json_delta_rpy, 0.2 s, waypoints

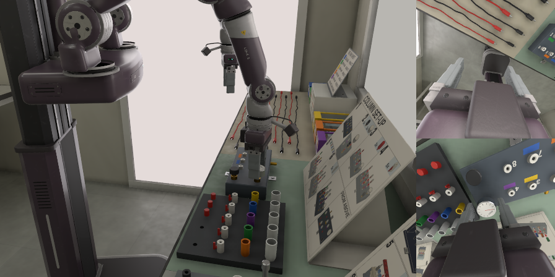R 474 -210 859, 1 0 -100, 44 90 0, 54. L 444 219 984, 0 0 -100, 0 -100 0, 94. Base. Camera 294 -1039 1297, 5 92 -38, 100 -6 -1

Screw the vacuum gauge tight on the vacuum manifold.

{"right": {"position": {"x": -0.1, "y": 0.5, "z": 0.0}, "rotation": {"roll": 0.1, "pitch": 0.2, "yaw": -0.4}, "grip": 0.39}, "left": {"position": {"x": 0.1, "y": 0.1, "z": -0.1}}}
